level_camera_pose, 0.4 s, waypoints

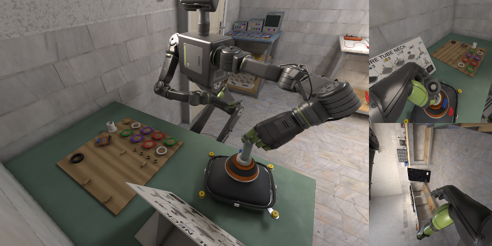R 261 476 863, 80 -34 50, 59 59 -55, 96, tips 15 -12 123, 21 106 124, 4 106 125, -13 107 122, -28 104 102. L 197 373 391, -23 86 45, 89 0 45, 24, tips 16 -19 124, 16 -72 125, 6 -45 62, -10 -43 56, -22 -42 51. Base. Camera 650, -2 62 78, 100 3 0
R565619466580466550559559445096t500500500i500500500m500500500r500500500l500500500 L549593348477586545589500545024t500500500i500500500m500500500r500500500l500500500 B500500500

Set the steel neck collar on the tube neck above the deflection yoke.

R565619466580467550559559445096 L549596348477586545589500545008t503471492i503527491m500501501r500501500l501500500 B500499500
